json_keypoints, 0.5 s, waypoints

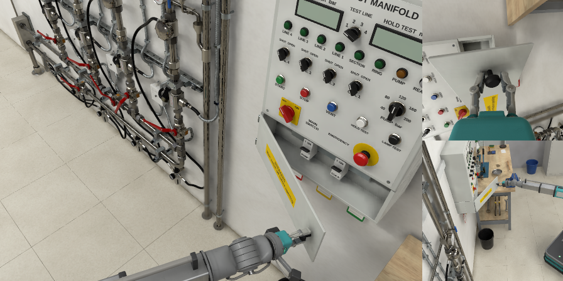R 413 -889 1139, 44 -86 -26, -11 23 -97, 27. Camera -127 -642 2020, 72 1 -70, 2 -100 0
{"arm": {"points": [359.8, -785.6, 1169.6, 415.3, -894.3, 1161.7, 410.1, -883.4, 1116.1]}}

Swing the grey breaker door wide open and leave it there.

{"arm": {"points": [365.4, -690.6, 1169.4, 403.3, -802.9, 1148.0, 401.6, -797.5, 1127.4]}}
